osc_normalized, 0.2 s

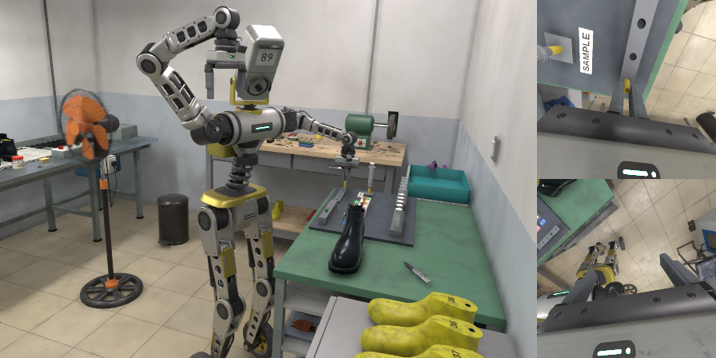R 251 -316 516, 0 0 -100, 0 -100 0, 110. L 184 533 64, 0 0 -100, -93 -36 0, 10. Base. Camera 1168 -1156 624, -63 72 -28, 74 67 4

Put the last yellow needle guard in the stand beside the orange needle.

[0.000, 0.000, 0.000, 0.000, 0.000, 0.000, -1.00, 0.064, -0.035, 0.199, 0.000, 0.000, 0.000, 0.85, 0.000, 0.000, 0.000]
